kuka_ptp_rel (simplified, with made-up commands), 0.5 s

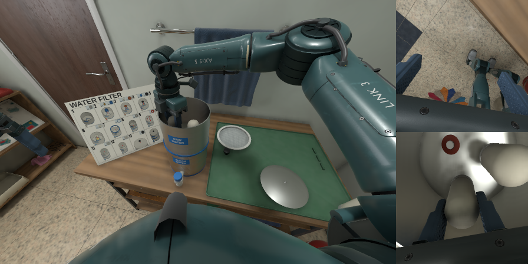R joints 107 6 -106 77 -70 81 120, 483 23 246, 0 0 -100, -80 -60 0, 41. L joints 100 84 -81 116 -81 107 -137, 350 398 304, 1 0 -100, 18 -98 0, 110. Torso joints 434. Base. Head -8 45. Camera 110 -11 565, 70 -10 -70, -14 -99 0

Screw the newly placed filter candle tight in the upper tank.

R: PTP_REL {A1 0.72, A2 -0.15, A3 -0.83, A4 0.31, A5 0.60, A6 -0.65, A7 11.77}
R: GRIP(56.2)
L: PTP_REL {A1 0.01, A2 0.07, A3 0.00, A4 0.07, A5 0.00, A6 -0.02, A7 0.00}
